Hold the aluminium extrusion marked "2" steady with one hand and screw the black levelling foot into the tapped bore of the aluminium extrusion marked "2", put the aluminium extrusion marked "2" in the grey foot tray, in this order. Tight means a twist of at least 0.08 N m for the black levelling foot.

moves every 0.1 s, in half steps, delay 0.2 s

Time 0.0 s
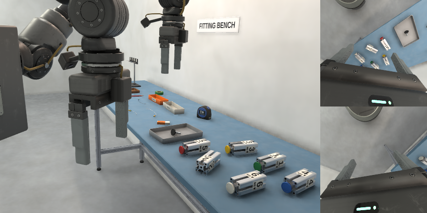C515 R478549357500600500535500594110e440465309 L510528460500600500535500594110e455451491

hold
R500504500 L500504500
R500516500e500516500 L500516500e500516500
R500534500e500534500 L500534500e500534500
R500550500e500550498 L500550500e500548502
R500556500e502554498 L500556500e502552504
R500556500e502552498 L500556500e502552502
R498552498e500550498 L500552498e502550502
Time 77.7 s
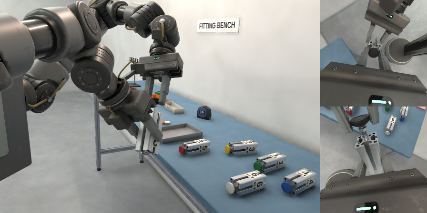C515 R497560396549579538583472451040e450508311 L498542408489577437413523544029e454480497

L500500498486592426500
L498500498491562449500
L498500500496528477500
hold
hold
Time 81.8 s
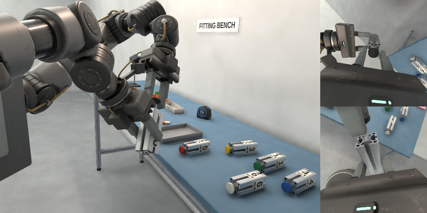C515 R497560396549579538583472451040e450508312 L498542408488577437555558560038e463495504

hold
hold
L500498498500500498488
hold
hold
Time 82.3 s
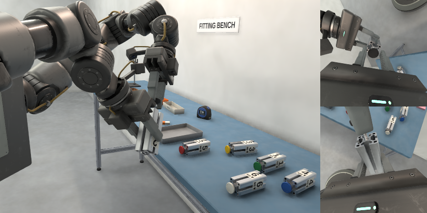C515 R497560396549579538583472451040e450508312 L498542408488577437532563571038e463495504

L498500500
L498500500498508496500
L498500500495536471500
L500500500490570445497e500498500
L498500500486592426497
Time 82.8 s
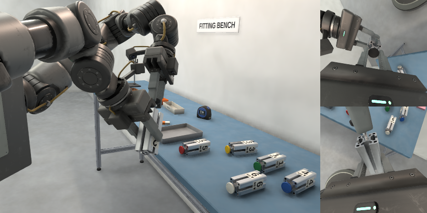C515 R497560396549579538583472451040e450508311 L498542408489577437534562570029e463495504

L500500500486596422497
L500500500486598420500
L498500500486598420500
L498500500484598420500
L498500500486598420500
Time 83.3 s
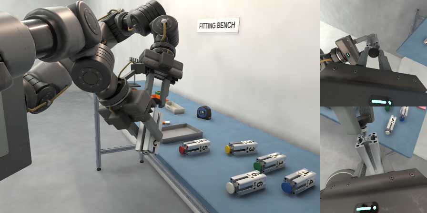C515 R497560397549579537583472451040e450508312 L498542408488577437594530519029e462493503

L500500500486596420500
L500500500486596420500
L500500498486598420500e494492497
L500500500486598420500
L500500500486598420497
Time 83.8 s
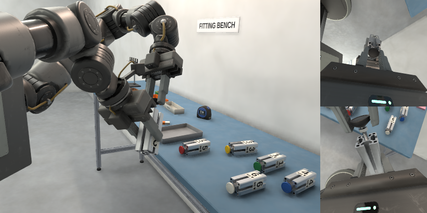C515 R497560396549579537583472451040e450508312 L498542408489577437575465444029e460490502

L498500500486596422500
L498500500486596420500
L498500500484598420497
L500500500486598420497
L500500500486598420500
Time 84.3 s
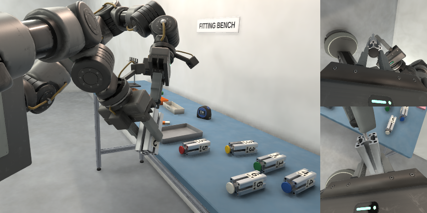C515 R497560396549579538583472451040e450508312 L498542408488577437482436425029e458487501

L500500500486596420500
L498500498486596422500
L498500500486598420497
L498500500486598420497
L500500500484598420500e495488493
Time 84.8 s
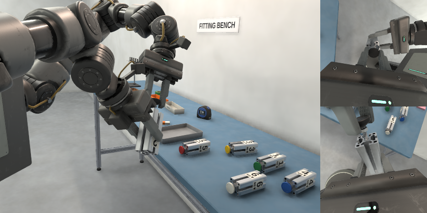C515 R497560396549579538583472451040e450508312 L498542408488577437406470481029e456483499

L500500500484598420500
L500500500486598420500
L498500500486596420500
L498498498486596420500
L498498498488590426500
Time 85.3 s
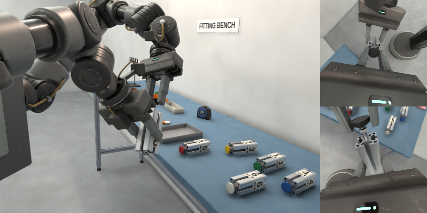C515 R497560397549579537583472451040e450508312 L498542408488577437425535556029e454480497

L500500500491562451497
L500500500496528477497
L500500500499506494497
L498500500500500500497
hold
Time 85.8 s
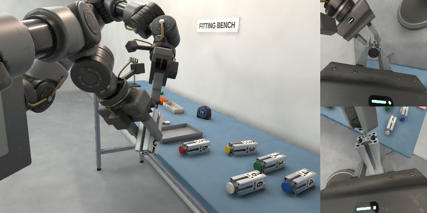C515 R497560396549579537583472451040e450508312 L498542408488577437491562578029e452477494

L498500500500500500497
hold
L500500500500500500497
L500500500500500500497
L500500500500500500497
L498500500500500500509
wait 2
